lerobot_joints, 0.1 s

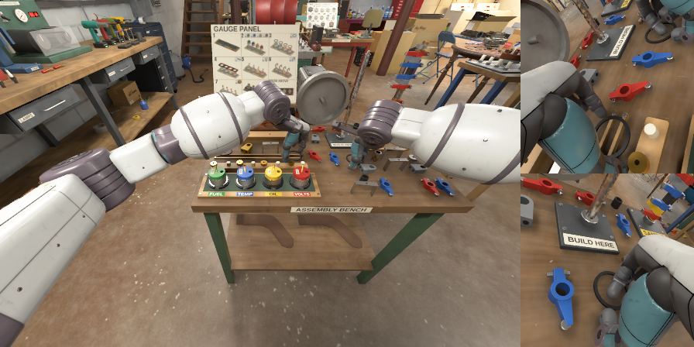R joints 118 59 -89 108 47 -83 88, 794 -341 1, 0 0 -100, 82 -57 0, 6, tips 24 39 134, 26 77 135, 9 54 93. L joints 108 21 -71 89 60 -66 20, 830 -125 22, 1 0 -100, -71 71 -1, 45, tips 21 -13 153, 21 -103 155, 9 -55 93. Torso joints 274. Base. Head 0 43. Camera 262 0 448, 73 0 -68, 0 -100 0
{"right_j1.pos": 118.3, "right_j2.pos": 59.1, "right_j3.pos": -89.3, "right_j4.pos": 108.4, "right_j5.pos": 47.0, "right_j6.pos": -82.8, "right_j7.pos": 88.4, "right_grip.pos": 5, "right_thumb_x.pos": 23.7, "right_thumb_y.pos": 39.1, "right_thumb_z.pos": 133.5, "right_index_x.pos": 26.3, "right_index_y.pos": 76.9, "right_index_z.pos": 135.5, "right_middle_x.pos": 8.6, "right_middle_y.pos": 53.9, "right_middle_z.pos": 92.7, "left_j1.pos": 107.8, "left_j2.pos": 20.6, "left_j3.pos": -70.8, "left_j4.pos": 89.2, "left_j5.pos": 59.6, "left_j6.pos": -66.3, "left_j7.pos": 20.2, "left_grip.pos": 38, "left_thumb_x.pos": 21.5, "left_thumb_y.pos": -12.9, "left_thumb_z.pos": 153.2, "left_index_x.pos": 21.1, "left_index_y.pos": -102.8, "left_index_z.pos": 154.6, "left_middle_x.pos": 8.7, "left_middle_y.pos": -54.5, "left_middle_z.pos": 92.9, "t1.pos": 274.3, "forward.pos": 0.0, "left.pos": 0.0, "turn_left.pos": 0.0, "pan.pos": 0.1, "tilt.pos": 43.0}

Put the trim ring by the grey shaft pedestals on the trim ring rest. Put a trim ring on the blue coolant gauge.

{"right_j1.pos": 119.3, "right_j2.pos": 59.0, "right_j3.pos": -90.9, "right_j4.pos": 108.3, "right_j5.pos": 47.1, "right_j6.pos": -82.1, "right_j7.pos": 89.0, "right_grip.pos": 5, "right_thumb_x.pos": 23.8, "right_thumb_y.pos": 40.0, "right_thumb_z.pos": 133.5, "right_index_x.pos": 26.4, "right_index_y.pos": 76.6, "right_index_z.pos": 135.4, "right_middle_x.pos": 8.6, "right_middle_y.pos": 54.0, "right_middle_z.pos": 92.9, "left_j1.pos": 107.7, "left_j2.pos": 20.6, "left_j3.pos": -70.8, "left_j4.pos": 89.2, "left_j5.pos": 59.5, "left_j6.pos": -66.2, "left_j7.pos": 20.2, "left_grip.pos": 38, "left_thumb_x.pos": 21.5, "left_thumb_y.pos": -12.7, "left_thumb_z.pos": 153.2, "left_index_x.pos": 21.1, "left_index_y.pos": -102.1, "left_index_z.pos": 154.6, "left_middle_x.pos": 8.7, "left_middle_y.pos": -54.4, "left_middle_z.pos": 92.6, "t1.pos": 273.0, "forward.pos": 0.1, "left.pos": -0.2, "turn_left.pos": 0.0, "pan.pos": 0.1, "tilt.pos": 43.0}
